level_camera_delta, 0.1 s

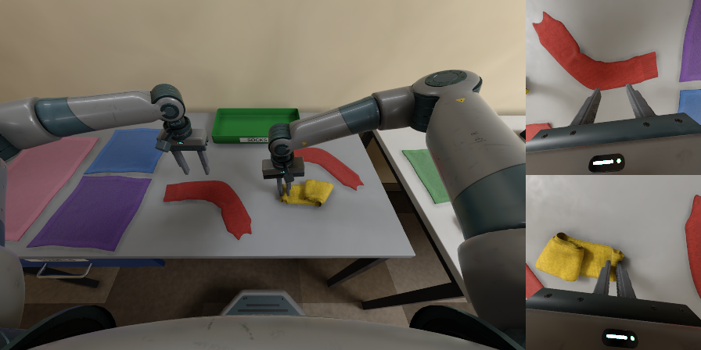R 82 602 390, 12 99 0, -99 12 0, 14. L -231 517 426, 0 100 0, -100 0 0, 61. Base. Head 0 52. Camera 1419, 0 79 62, 100 0 0

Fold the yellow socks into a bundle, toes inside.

R502500500500500498499 L500500500 B500500500
